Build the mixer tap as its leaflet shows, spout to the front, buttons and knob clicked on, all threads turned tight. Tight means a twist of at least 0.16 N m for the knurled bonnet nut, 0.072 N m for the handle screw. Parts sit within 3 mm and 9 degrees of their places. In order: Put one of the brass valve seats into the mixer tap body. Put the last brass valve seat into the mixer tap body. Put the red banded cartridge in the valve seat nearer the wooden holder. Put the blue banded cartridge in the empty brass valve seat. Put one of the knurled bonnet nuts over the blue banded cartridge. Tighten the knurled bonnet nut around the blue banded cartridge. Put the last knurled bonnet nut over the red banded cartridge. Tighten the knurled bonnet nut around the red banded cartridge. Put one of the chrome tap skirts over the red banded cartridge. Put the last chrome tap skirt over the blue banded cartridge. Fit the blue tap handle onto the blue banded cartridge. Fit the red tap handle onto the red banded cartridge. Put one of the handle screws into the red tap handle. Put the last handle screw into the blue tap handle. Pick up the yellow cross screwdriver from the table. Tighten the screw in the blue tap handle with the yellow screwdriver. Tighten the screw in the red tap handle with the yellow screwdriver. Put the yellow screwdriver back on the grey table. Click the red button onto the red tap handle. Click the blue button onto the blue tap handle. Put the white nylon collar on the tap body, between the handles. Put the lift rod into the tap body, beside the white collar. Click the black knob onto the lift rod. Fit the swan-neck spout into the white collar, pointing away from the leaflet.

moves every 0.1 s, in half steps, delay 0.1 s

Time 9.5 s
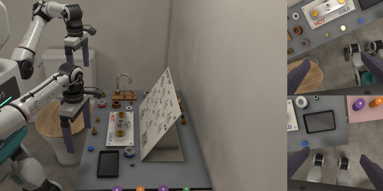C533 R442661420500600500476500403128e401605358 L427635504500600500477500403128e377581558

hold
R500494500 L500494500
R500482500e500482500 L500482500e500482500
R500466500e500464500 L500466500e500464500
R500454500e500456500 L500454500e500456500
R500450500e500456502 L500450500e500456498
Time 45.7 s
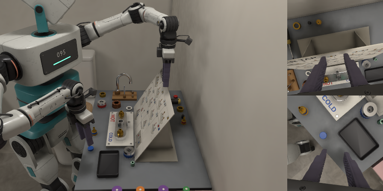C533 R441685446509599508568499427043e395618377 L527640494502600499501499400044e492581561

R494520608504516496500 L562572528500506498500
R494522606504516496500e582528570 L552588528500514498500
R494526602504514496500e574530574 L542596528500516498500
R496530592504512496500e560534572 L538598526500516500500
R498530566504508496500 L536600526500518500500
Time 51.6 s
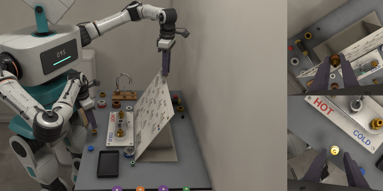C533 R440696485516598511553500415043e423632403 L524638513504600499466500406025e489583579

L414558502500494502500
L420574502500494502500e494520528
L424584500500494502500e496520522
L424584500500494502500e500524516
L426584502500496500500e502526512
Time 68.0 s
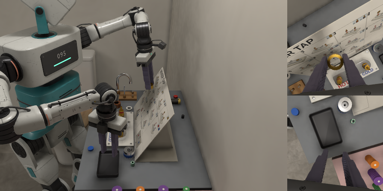C533 R468678420500600500591500459036e404613381 L506651499516599496468501405038e491590577

L434570452500494502500
L436570452498494502500
L436570454498494502500
L436568454500494502500e510516428
L438564456500496502500
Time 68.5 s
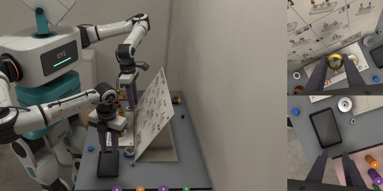C533 R468678420500600500591500459036e404613381 L488670486515599497474501403038e496595561

L444558460498496502500
L458544468498496502500
L472530478
L486516490
hold
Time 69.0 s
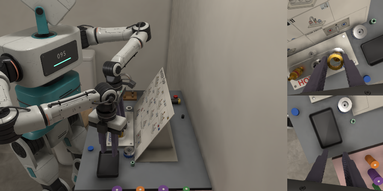C533 R468678420500600500591500459036e404613381 L475684477514599497478500403038e497600545

hold
L500498500
L500500498
L502508498
L502520500
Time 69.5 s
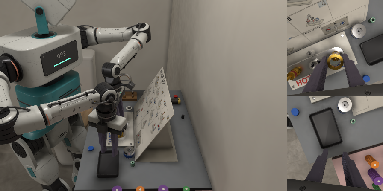C533 R468678420500600500591500459036e404613381 L475685476513599497477500403038e497600544

L502530500
L502536500
L500532500
L500524500
hold
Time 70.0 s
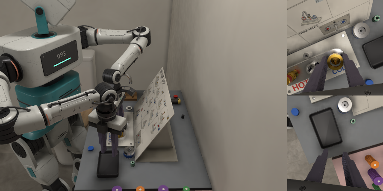C533 R468678420500600500591500459036e404613381 L475693476513599497477500403038e497605543

L500504500
hold
hold
L500508500
L500518500
L500522500
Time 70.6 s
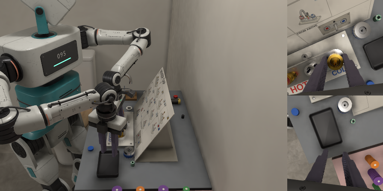C533 R468678420500600500591500459036e404613381 L475695476513599497477500403038e497606543

L500518500500500500510
L500510500
L500504500
hold
L500500500500496500500
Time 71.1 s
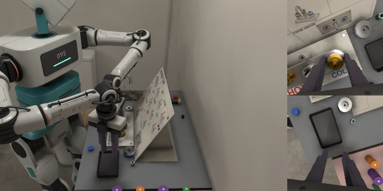C533 R468678420500600500591500459036e404613381 L475699476513599497477500403048e497608542

L500494502500478500500
L500492502500456500500
L500494502500436502500
L500498502500422502500e498504486
L498500504500416502500
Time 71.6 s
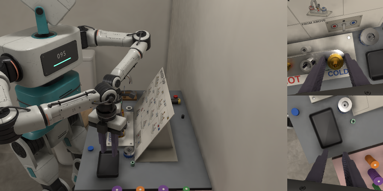C533 R468678420500600500591500459036e404613381 L475698476513599501508500400048e497609541

L496502502500414504500
L498502502498414504500
L498500500498414502500
L498502502498414500500
L498502500498414500500e500506502
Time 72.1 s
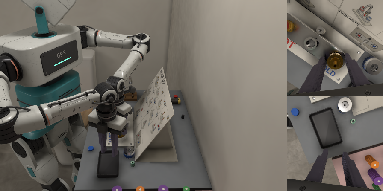C533 R468678420500600500591500459036e404613381 L474698477506599508578500437048e497612539

L498502500498414500500
L498500500498414500500
L498500500496414500500
L498500498496414500500
L498502498498414500500
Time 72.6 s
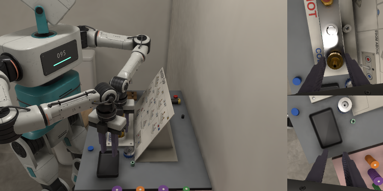C533 R468678420500600500591500459036e404613381 L474698477499600508599500513048e497614542

L500502498498414498500e502500512
L500502498498414498500
L500500500498414498500
L500500500500414498500
L500500498500414498500
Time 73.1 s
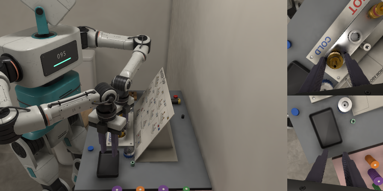C533 R468678420500600500591500459036e404613381 L474699477496600503558500581048e497615546

L500502498500412496500
L502502500500412496500
L502502500500414496500e500500502
L500500500502416498500
L500500498502422498500
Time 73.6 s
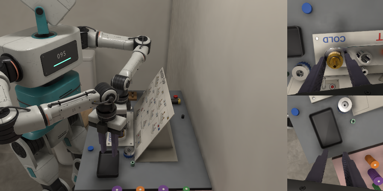C533 R468678420500600500591500459036e404613381 L474699477498600499480500598048e498617547

L500502500502430498500
L500502500502444498500
L500500500502460498485
L500500500500478500500
hold
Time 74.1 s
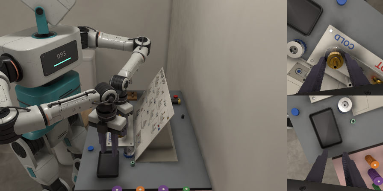C533 R468678420500600500591500459036e404613381 L474699476500600500429500570048e497618547

hold
hold
hold
L502500500500508500492
L502500500500548500500
L502500500500590500500e500488494
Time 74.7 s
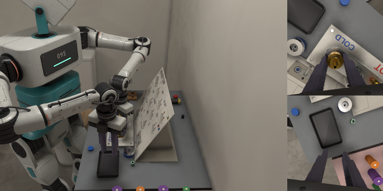C533 R468678420500600500591500459036e404613381 L474699476500600500428500569039e497618547

L502500500500610500500
L500500500498614500500
L500500500498614500500
L500500500498614500500
R500500500 L500500500498614500500e500488496
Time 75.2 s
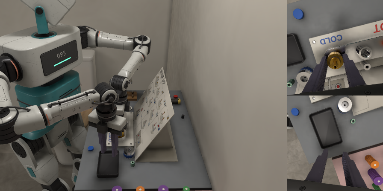C533 R468678420500600500591500459036e404613381 L474699476500600500517500599039e497616546

L500500500498612500500
L500500500498614500500
L500500500498614502500
L500500500500614502500
L500500500500614502500e500488496
